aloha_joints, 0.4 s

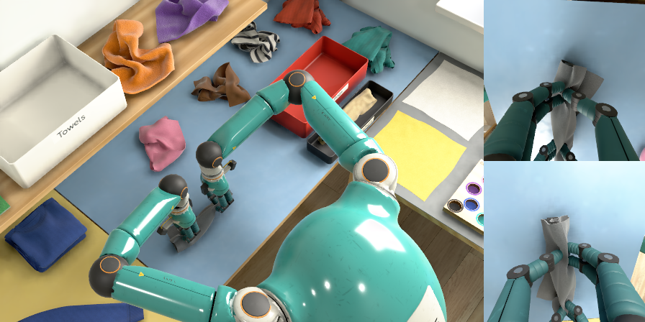R joints 120 48 -89 104 -83 77 82, 463 -36 48, -4 0 -100, -100 0 4, 4, tips 0 -11 143, 12 10 145, -12 11 145. L joints 118 57 -89 110 -84 76 78, 467 96 48, -3 -1 -100, 100 1 -3, 0, tips 0 6 143, 12 -7 146, -12 -7 146. Torso joints 358. Base. Camera -251 590 1614, 40 -41 -82, -75 -65 -4
[2.065, 1.002, -1.550, 1.921, -1.473, 1.335, 1.356, 0.00, 0.000, 0.006, 0.143, 0.012, -0.007, 0.146, -0.012, -0.007, 0.146, 2.100, 0.830, -1.548, 1.823, -1.448, 1.343, 1.425, 0.03, 0.000, -0.011, 0.143, 0.012, 0.010, 0.145, -0.012, 0.011, 0.145, 0.358, 0.000, 0.000, 0.000]

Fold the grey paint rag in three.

[2.049, 1.000, -1.558, 1.940, -1.494, 1.320, 1.374, 0.00, 0.000, -0.002, 0.140, 0.012, 0.000, 0.142, -0.012, 0.002, 0.142, 2.086, 0.826, -1.556, 1.842, -1.468, 1.330, 1.446, 0.00, 0.000, -0.003, 0.140, 0.012, 0.003, 0.143, -0.012, 0.004, 0.142, 0.358, 0.000, 0.000, 0.000]
